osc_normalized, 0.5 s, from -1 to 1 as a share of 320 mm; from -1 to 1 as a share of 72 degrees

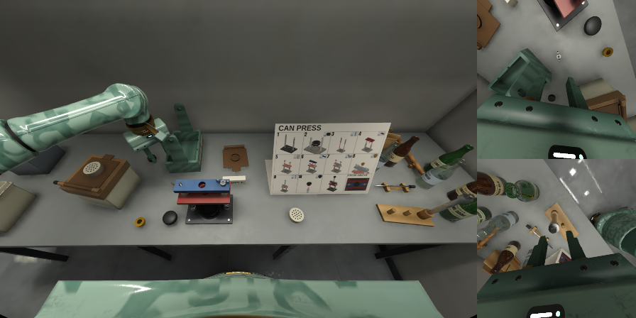R 340 -709 1013, -1 1 -100, -87 50 1, 38. L 486 272 990, -1 -1 -100, -66 75 -1, 40. Base. Head 0 52. Camera 123 0 1427, 62 0 -78, 0 -100 0

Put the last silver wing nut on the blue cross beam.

[0.000, 0.000, 0.000, 0.000, 0.000, 0.000, 0.31, 0.002, 0.000, -0.079, 0.000, -0.003, -0.001, 0.27, 0.000, 0.000, 0.000, 0.000, 0.000]
